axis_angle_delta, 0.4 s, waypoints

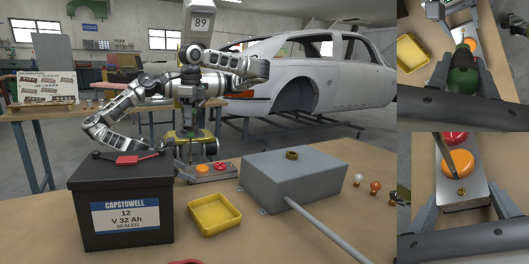R 416 -92 27, -5 84 -54, 100 7 0, 71. L 416 -87 228, 1 0 -100, -86 50 0, 34. Base. Camera 1065 -221 426, -91 23 -34, 23 97 2

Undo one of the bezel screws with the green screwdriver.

right position: 0.0 0.0 0.0; gripper: 6.0
left position: 0.2 -0.1 -0.1; rotation: 0.00 0.00 -1.00 48.8; gripper: 0.1
base: 0.0 0.0 0.0
